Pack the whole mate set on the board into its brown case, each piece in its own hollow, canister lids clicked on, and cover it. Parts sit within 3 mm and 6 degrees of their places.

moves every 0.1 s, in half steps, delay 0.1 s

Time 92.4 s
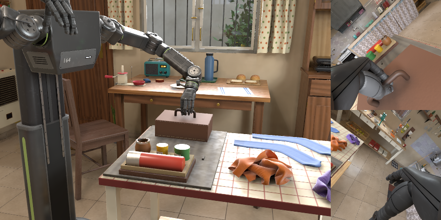C515 R431504460500600500587500451080t513490603i518589604m503590605r489590602l476588586e336474473 L520599611492599488531514594000t513467604i518457606m503459604r489461602l477455592e480525676

L474452431
L468448410
L466442399
L465438394
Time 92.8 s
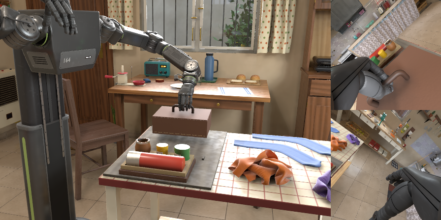C515 R431504460500600500587500451080t513490603i518589604m503590605r489590602l476588586e336474473 L515590598492599488531514594000t513467604i518457606m503459604r489462602l477456591e482524674

L464438393
L462440394
L462444394e536506450
L462446391e538506443
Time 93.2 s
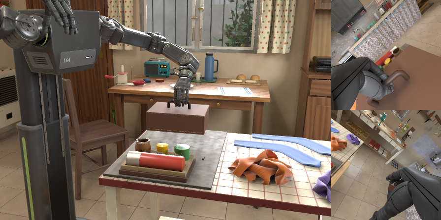C515 R431504460500600500587500451080t513490603i518589604m503590605r489590602l476588586e336474473 L510581579492599488531513594000t513467604i518457606m503459604r489462602l477456591e486526668

L464450390e542506432
L463454388
L460462388
L459470387
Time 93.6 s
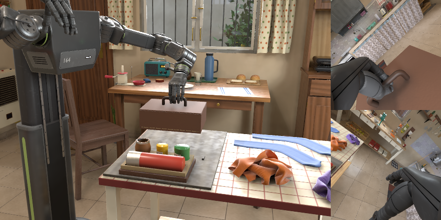C515 R431504460500600500587500451080t513490603i518589604m503590605r489590602l476588586e336474473 L505574562492599488531514594000t513467604i518457606m503459604r489462602l477456591e492526659

L457480385l502501500
L459492384
L457506385e522516394
L457518385e515518392
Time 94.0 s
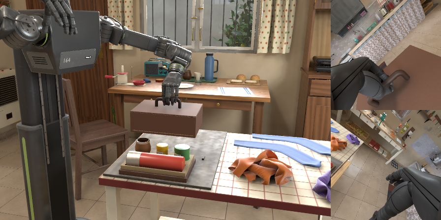C515 R431504460500600500587500451080t513490603i518589604m503590605r489590602l476588586e336474473 L498572539492599488531514594000t513467604i518457606m503459604r489462602l478455592e499530639

L459524394e507516396
L464520406
L473512432
L484504461
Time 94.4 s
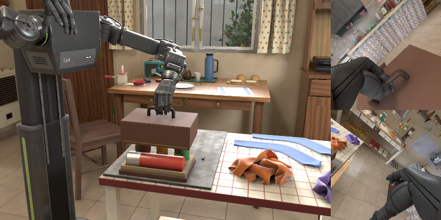C515 R431504459500600500587500451080t513490603i518589604m503590605r489590602l476588586e336474473 L492575522492599488531514594000t513467604i518457606m503459604r489462602l478455592e500533623

hold
hold
hold
hold
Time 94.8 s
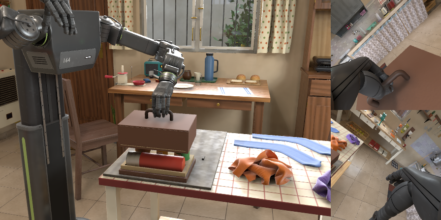C515 R431504460500600500587500451080t513490603i518589604m503590605r489590602l476588586e336474473 L491576520492599488531514594000t513467604i518457606m503459604r489462602l478455592e500533621

hold
hold
L499496506l500501499
hold
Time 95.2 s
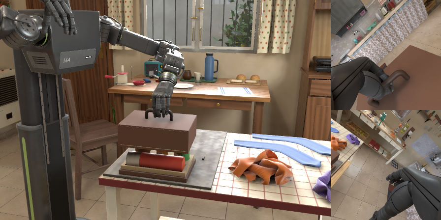C515 R431504459500600500587500451080t513490603i518589604m503590605r489590602l476588586e336474473 L491576520492599488531514594000t513467604i518457606m503459604r489462602l477455592e500533621

hold
hold
hold
L498510504500502500500
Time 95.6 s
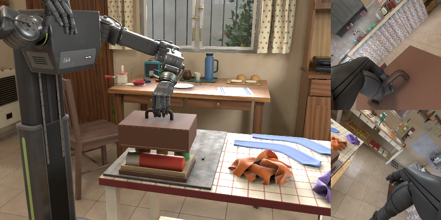C515 R431504460500600500587500451080t513490603i518589604m503590605r489590602l476588586e336474473 L491576521492599488531514594000t513467604i518457606m503459604r489462602l477455591e500533621

L495526504497506500500
L495540504
L497548503
L498552504498502501500
